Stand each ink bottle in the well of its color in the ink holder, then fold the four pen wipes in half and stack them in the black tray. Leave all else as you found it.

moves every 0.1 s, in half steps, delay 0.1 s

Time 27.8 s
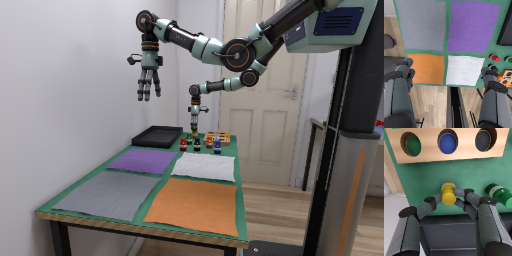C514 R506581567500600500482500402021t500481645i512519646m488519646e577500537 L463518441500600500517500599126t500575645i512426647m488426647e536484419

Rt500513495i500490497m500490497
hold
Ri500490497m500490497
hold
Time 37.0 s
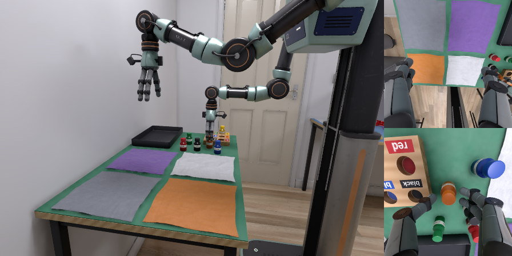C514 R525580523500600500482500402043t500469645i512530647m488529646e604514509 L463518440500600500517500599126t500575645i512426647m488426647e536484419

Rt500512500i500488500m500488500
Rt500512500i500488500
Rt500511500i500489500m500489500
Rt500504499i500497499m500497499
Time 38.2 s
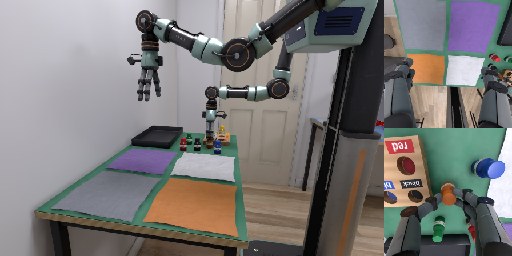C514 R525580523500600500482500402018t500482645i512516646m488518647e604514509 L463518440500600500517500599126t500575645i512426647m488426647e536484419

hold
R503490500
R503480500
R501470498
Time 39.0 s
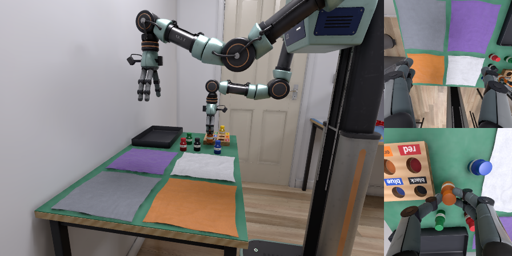C514 R525571523500600500482500402018t500482645i512516646m488518647e604514510 L463518440500600500517500599126t500575645i512426647m488426647e536484419

R524456537
R532474552
R537490558
R538498560
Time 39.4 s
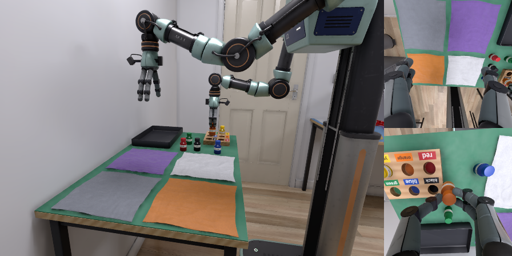C514 R530564532500600500482500402018t500482645i512516646m488518647e608514518 L463518440500600500517500599126t500575645i512426647m488426647e536484419

R538498557
R538498557
R538498557500498500500
R537498558
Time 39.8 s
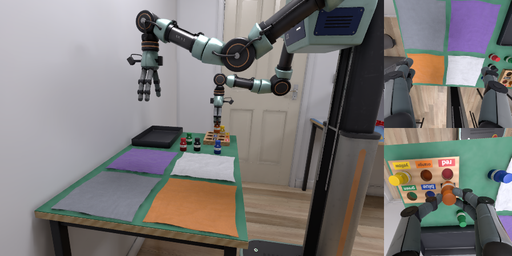C514 R538564544500600500482500402018t500482645i512516646m488518647e616510533 L463518441500600500517500599126t500575645i512426647m488426647e536484419

R535500557
R533508550
R529518543
R520528528
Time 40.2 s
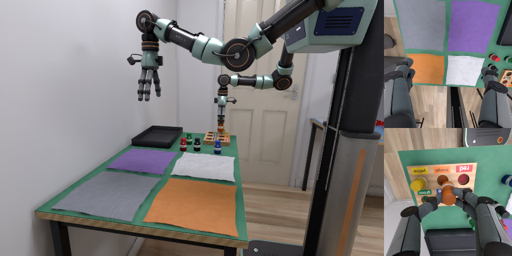C514 R545565556500600500483500401018t500482645i512516646m488518647e623503547 L463518441500600500517500599126t500575645i512426647m488426647e536484419

R512532513
R506528502
R501520498
hold
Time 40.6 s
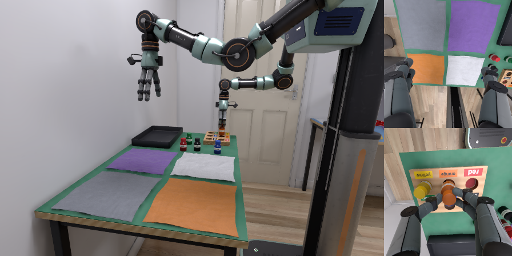C514 R546572559500600500483500401018t500482645i512516646m488518647e625502548 L463518441500600500517500599126t500575645i512426647m488426647e536484419

R501500498
hold
hold
R503498497
R504500495501502498500
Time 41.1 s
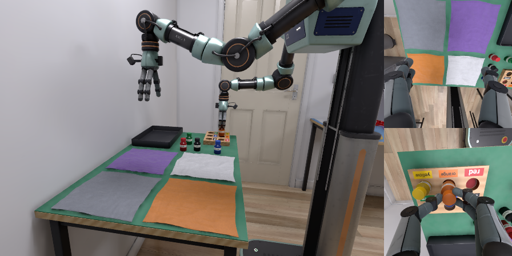C514 R546573559500600500483500401018t500482645i512516646m488518647e625503547 L463518441500600500517500599126t500575645i512426647m488426647e536484419

R504504495
R503506497
R503506497
R503506497
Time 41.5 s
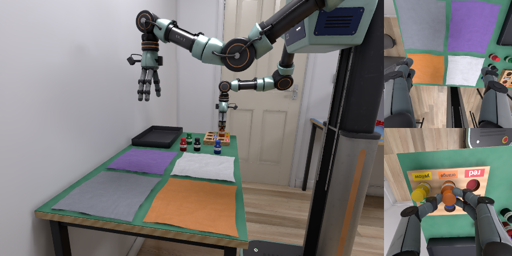C514 R547574559501600500482500402018t500482645i512516646m488518647e624503546 L463518441500600500517500599126t500575645i512426647m488426647e536484419

R503508497
R501508498
R501508498
R501508498
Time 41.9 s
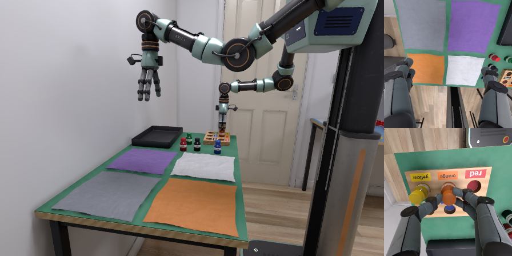C514 R547576558501600500482500402018t500482645i512516646m488518647e624504545 L463518441500600500517500599126t500575645i512426647m488426647e536484419

R501506498m500489496
R501502498
R501502498
hold
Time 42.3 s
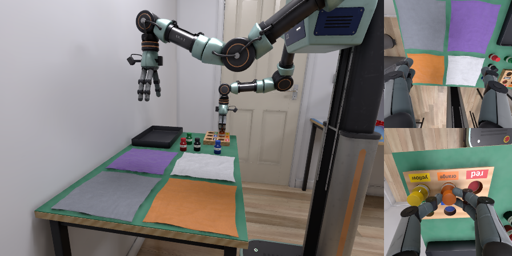C514 R547578559501600500482500402018t500482645i512516646m488518647e624504544 L463518441500600500517500599126t500575645i512426647m488426647e536484419

R500500497
R501502496
R503502497
R501496498
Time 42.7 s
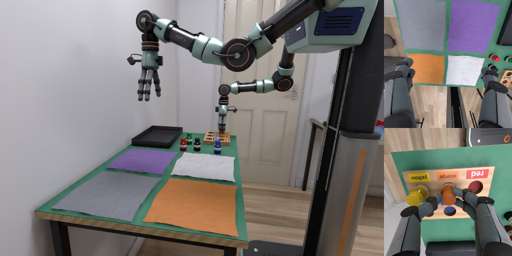C514 R547578558500600500482500402018t500482645i512516646m488518646e623505544 L463518441500600500517500599126t500575645i512426647m488426647e536484419

R501496498
hold
hold
hold
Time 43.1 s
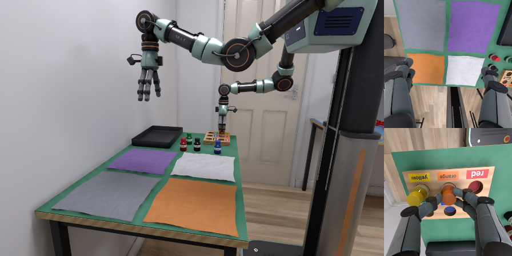C514 R547578559501600500482500402018t500482645i512516646m488518646e624505544 L463518441500600500517500599126t500575645i512426647m488426647e536484419

hold
Rt500507498i500496499m500493498
R501498498t500501500i500499500m500499500
Rt500499500i500501500m500501500
Rt500498500i500503500m500503500
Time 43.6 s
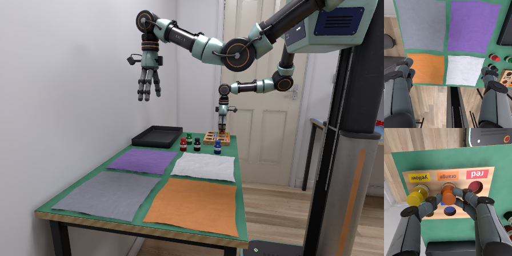C514 R547578559501600500482500402019t500481646i512517646m488518647e624505544 L463518441500600500517500599126t500575645i512426647m488426647e536484419

Rt500497500i500504500m500504500
Rt500494500i500507500m500506500
Rt500490500i500511500m500509500
hold
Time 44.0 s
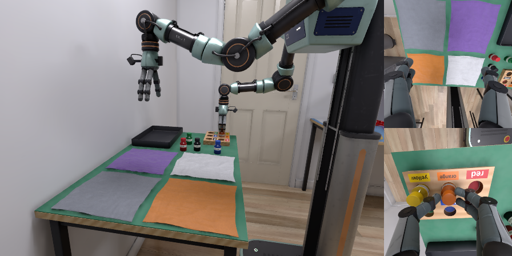C514 R547578559501600500482500402027t500478646i512521646m488522647e624505544 L463518441500600500517500599126t500575645i512426647m488426647e536484419

hold
hold
hold
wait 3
R503490497
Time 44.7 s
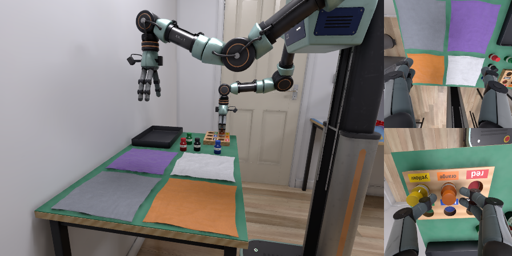C514 R547578559501600500482500402043t500469646i512530647m488529647e624505544 L463518441500600500517500599126t500575645i512426647m488426647e536484419

R503480497
R501468498
R500458497
R494452492
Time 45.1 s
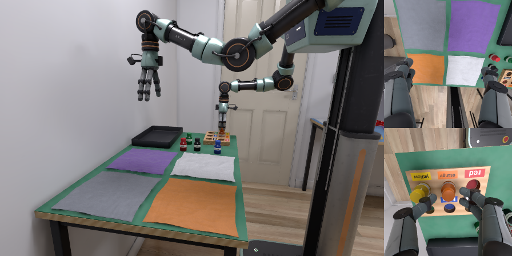C514 R547574558500600500482500402043t500469646i512530647m488529647e624504546 L463518441500600500517500599126t500575645i512426647m488426647e536484419

R483450483
R464462469
R447478454
R436490445
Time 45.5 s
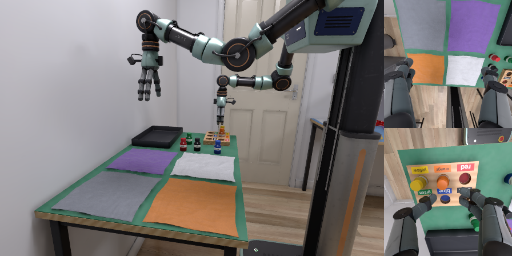C514 R543566555500600500482500402043t500469646i512530646m488529647e622504546 L463518441500600500517500599126t500575645i512426647m488426647e536484419

R433496442
R433498442
R436498445
R436496445
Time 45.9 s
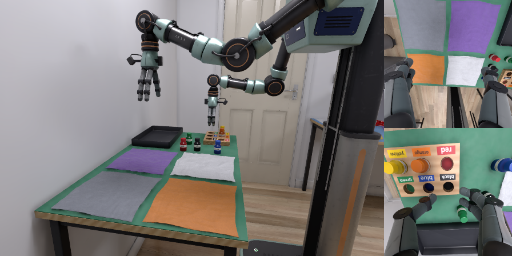C514 R529565544501600500482500402043t500469646i512530646m488529647e608511531 L463518440500600500517500599126t500575645i512426647m488426647e536484419

R435496444
R433498442
R436498445
R435498444500500503500
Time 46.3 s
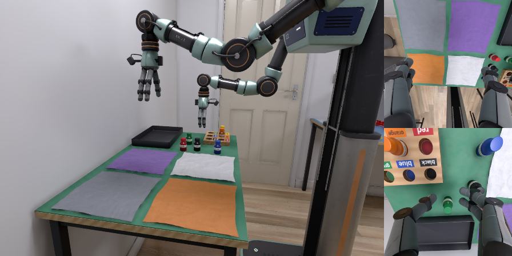C514 R514565531501600500482500402043t500469646i512530646m488530647e593512518 L463518441500600500517500599126t500575645i512426647m488426647e536484419

R435498444
R436498445
R435498444
R439508448
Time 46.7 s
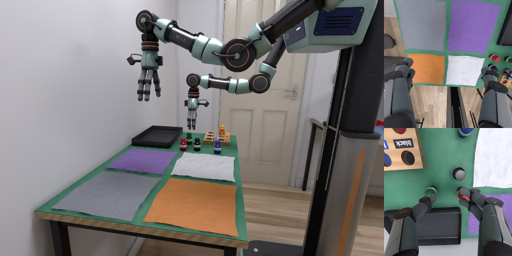C514 R500565520500600500482500402043t500469646i512530646m488530647e580508508 L463518440500600500517500599126t500575645i512426647m488426647e536484419

R447520454
R465536470
R483548486
R498548496
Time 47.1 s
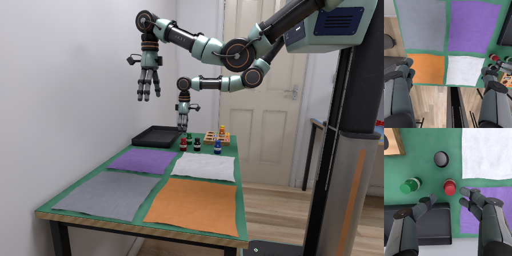C514 R490571511500600500482500402043t500469646i512530646m488530647e569502503 L463519440500600500517500599126t500575645i512426647m488426647e536484419

R503540500
R503530500
R503520500
R501510498
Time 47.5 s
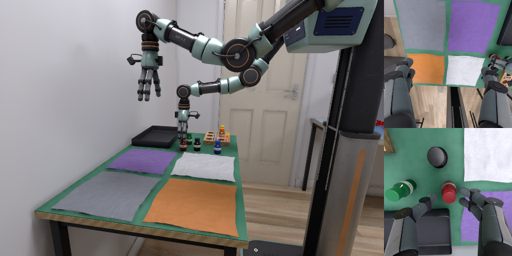C514 R490579511500600500482500402043t500469646i512530646m488530647e567501504 L463518440500600500517500599126t500575645i512426647m488426647e536484419

hold
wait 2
R503498500t500509500i500492500m500491500
Rt500513500i500488500m500488500
Rt500513500i500488500m500488500
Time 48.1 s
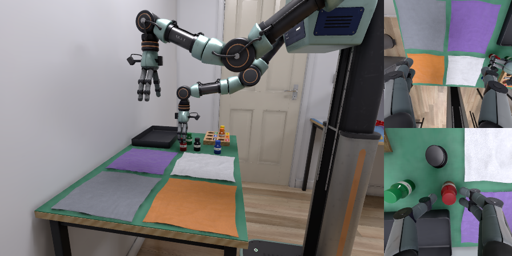C514 R490580511500600500482500402040t500471646i512528647m488528647e567501504 L463518440500600500517500599126t500575645i512426647m488426647e536484419

Rt500506500i500495500m500494500
Ri500495500m500495500
Rt500504498i500498499m500497499
Rt500510496i500494498m500493497
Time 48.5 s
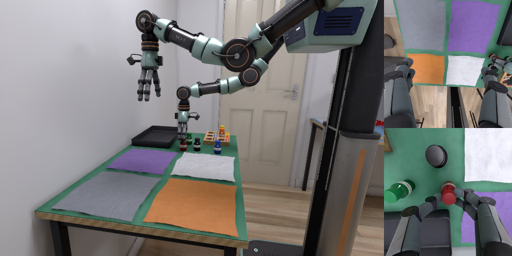C514 R490580511500600500482500402021t500481646i512519647m488519647e567501504 L463518440500600500517500599126t500575645i512426647m488426647e536484419

Rt500515494i500492497m500490496
Ri500491497
hold
Rm500489496
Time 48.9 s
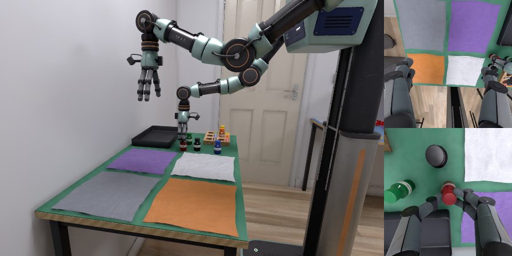C514 R490581511500600500482500402018t500483645i512518646m488518647e567501504 L463518440500600500517500599126t500575645i512426647m488426647e536484419

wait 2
R503490500
R503482500
R503474500
R501468498
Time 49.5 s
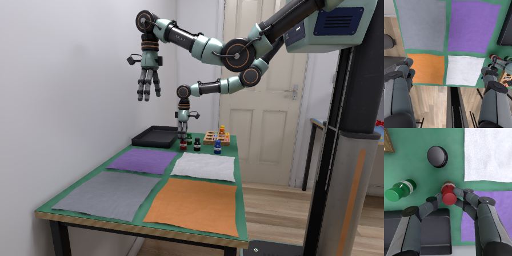C514 R490579511500600500482500402018t500483645i512518646m488518647e567501504 L463518440500600500517500599126t500575645i512426647m488426647e536484419

R501460498
R503454500
R503446500
R507442501
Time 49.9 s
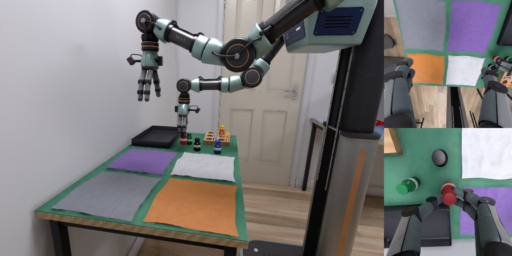C514 R490570511500600500482500402018t500483645i512518646m488518647e569502503 L463518440500600500517500599126t500575645i512426647m488426647e536484419

R519444509
R537452519
R552470526
R560486531
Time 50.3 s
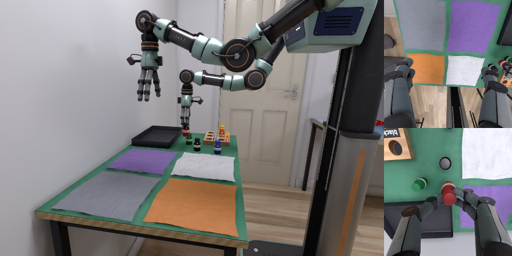C514 R494560514499600500482500402018t500483645i512518646m488518647e573504503 L463519440500600500517500599126t500575645i512426647m488426647e536484419

R565496535
R565498535
R563498534
R563498534
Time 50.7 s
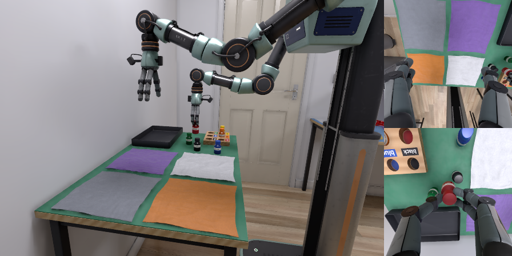C514 R507559521499600500482500402018t500483645i512518646m488518647e584510507 L463518440500600500517500599126t500575645i512426647m488426647e536484419

R563498534
R563498534
R563498534
R563498534
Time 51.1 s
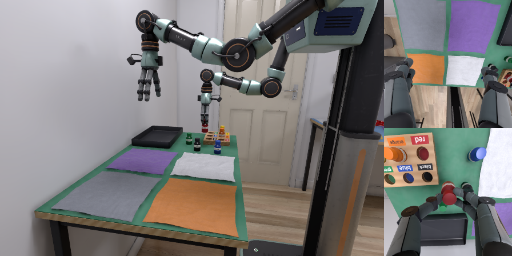C514 R518559527499600500482500402018t500483645i512518646m488518647e597513514 L463518440500600500517500599126t500575645i512426647m488426647e536484419

R563498534
R565498535
R563500534
R562502532
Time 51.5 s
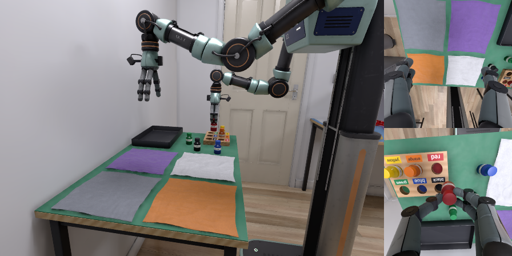C514 R533559536499600500482500402018t500483645i512518646m488518647e610513524 L463518441500600500517500599126t500575645i512426647m488426647e536484419

R556514527
R544526522
R526536512
R513540506
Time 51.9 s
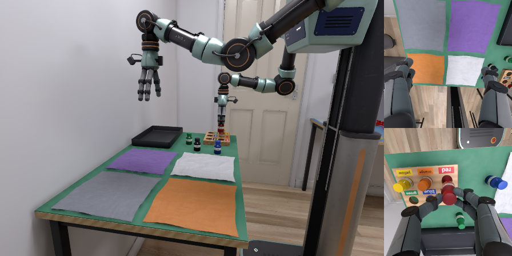C514 R543563541500600500482500402018t500483645i512518646m488518647e622509534 L463518441500600500517500599126t500575645i512426647m488426647e536484419

R503536500
R501528498
R503520497
R503514497500500500500t500512495i500490496
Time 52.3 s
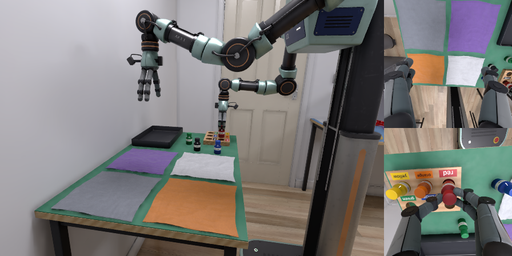C514 R544571542500600500482500402018t500483645i512518646m488518647e623510533 L463518441500600500517500599126t500575645i512426647m488426647e536484419

R503508497
hold
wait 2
R500498500
R502500501
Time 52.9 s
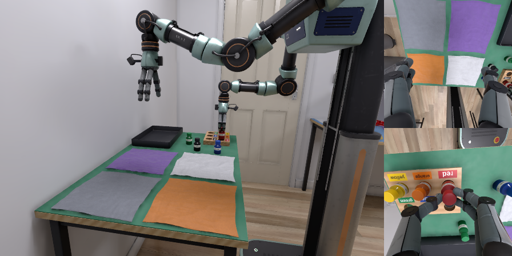C514 R544573542500600500482500402018t500483645i512517646m488518646e623510531 L463518441500600500517500599126t500575645i512426647m488426647e536484419

R502504501
R501506498
R501508498
R501508498
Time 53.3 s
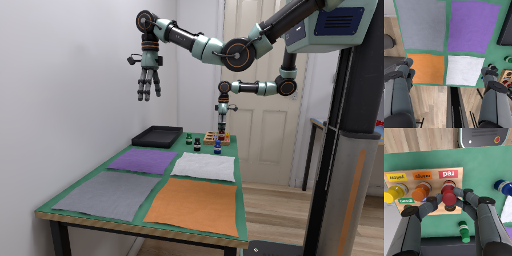C514 R544574542500600500482500402018t500483645i512517646m488518646e623510531 L463518441500600500517500599126t500575645i512426647m488426647e536484419

R503508497
R503508497
R501508498
R501506498
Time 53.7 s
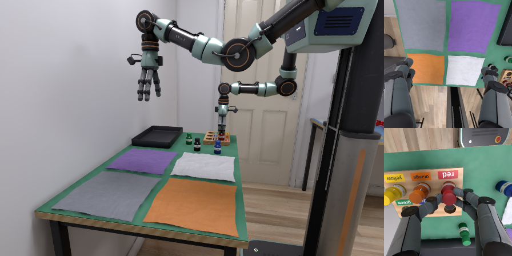C514 R544576542500600500482500402018t500483645i512517646m488518646e622511530 L463518441500600500517500599126t500575645i512426647m488426647e536484419

R501506498
hold
R501502498
R501500498
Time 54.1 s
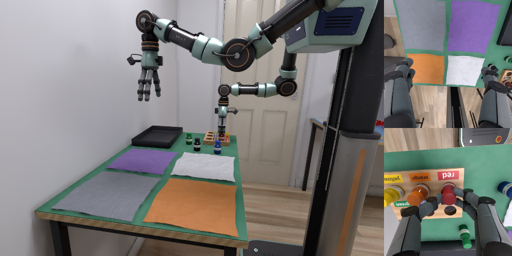C514 R544578542500600500482500402018t500483645i512517646m488518646e622511530 L463518441500600500517500599126t500575645i512426647m488426647e536484419

R501502498
hold
R501500498
R501502498
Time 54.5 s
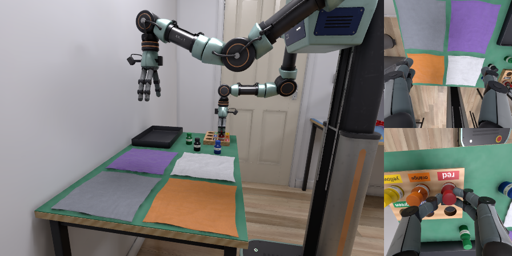C514 R544579542500600500482500402018t500483645i512517646m488518646e622511530 L463518441500600500517500599126t500575645i512426647m488426647e536484419

hold
R501498498
hold
R501498498
hold
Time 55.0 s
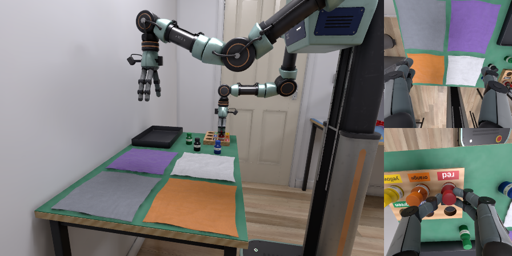C514 R544579542500600500482500402018t500483645i512517646m488517646e622511530 L463518441500600500517500599126t500575645i512426647m488426647e536484419

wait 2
Rt500509497i500493498m500492498
Rt500503499i500498499m500497499
Rt500499500i500501500m500501500
Rt500498500i500502500m500502500
Rt500497500i500503500m500503500
Rt500496500i500504500m500504500
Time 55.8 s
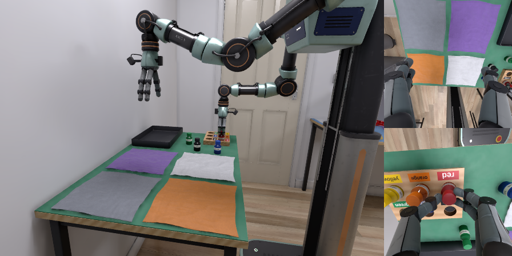C514 R544579542500600500482500402021t500481646i512519646m488519647e622511530 L463518441500600500517500599126t500575645i512426647m488426647e536484419

Rt500489500i500511500m500510500
Ri500509500
hold
hold
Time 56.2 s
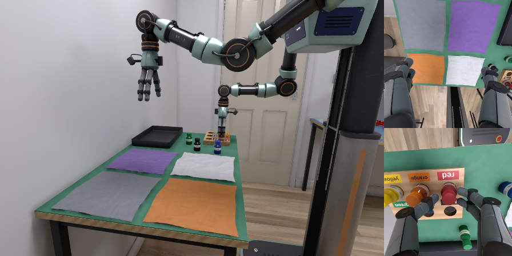C514 R544579542500600500482500402038t500472646i512527646m488527647e622511530 L463518441500600500517500599126t500575645i512426647m488426647e536484419

hold
hold
R501488498
R501476498
R501462498
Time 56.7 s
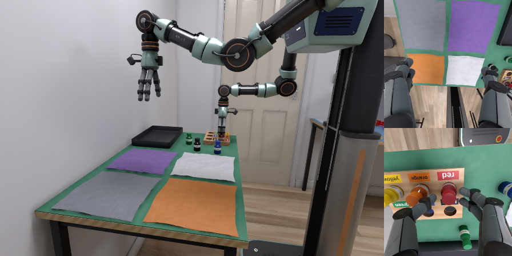C514 R544578542500600500482500402043t500469646i512529646m488530647e622511530 L463518441500600500517500599126t500575645i512426647m488426647e536484419

R497452497
R476448498
R451454495
R431470491
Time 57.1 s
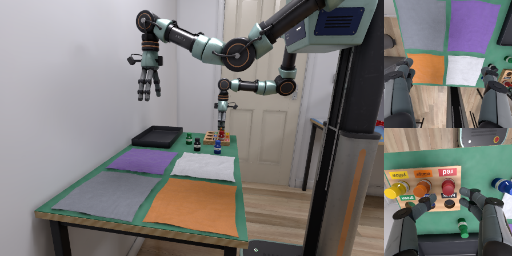C514 R542569542500600500482500402043t500469646i512529646m488530647e621510532 L463518441500600500517500599126t500575645i512426647m488426647e536484419

R421488490
R416496491
R416498491
R418498490
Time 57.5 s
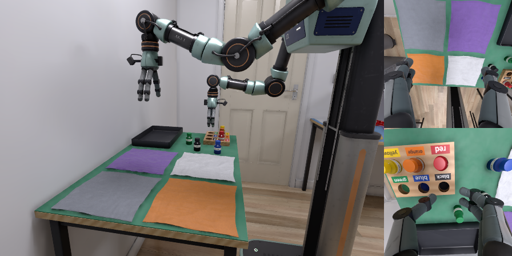C514 R526566540500600500482500402044t500469646i512529646m488530647e604512527 L463518441500600500517500599126t500575645i512426647m488426647e536484419

R416498491
R416498491
R420504492
R434522493
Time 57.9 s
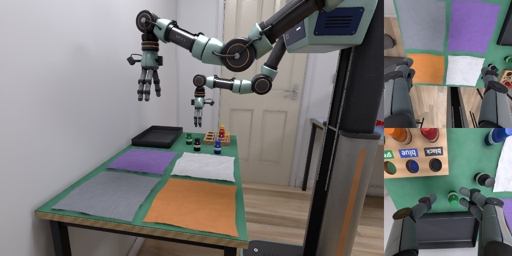C514 R508566539500600500482500402044t500469646i512529646m488530647e586509522 L463518441500600500517500599126t500575645i512426647m488426647e536484419

R451544495
R477554496
R494550498
R503538500
